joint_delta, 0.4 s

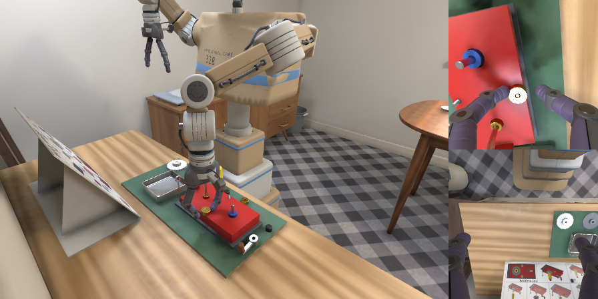R joints 143 21 -104 120 -69 45 101, 287 -153 339, 0 0 -100, 0 100 0, 126, tips 0 -74 146, 0 74 147. L joints 97 28 -124 65 -64 18 -57, 477 342 67, -1 0 -100, 99 -11 -1, 32, tips 0 23 146, 0 -25 147. Torso joints 503. Base. Camera 801 765 522, -60 -65 -47, -73 68 0

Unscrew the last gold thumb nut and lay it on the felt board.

R500501500500500500499500i500500500 L497491506495498496504487t500500500i500504500 B500500500
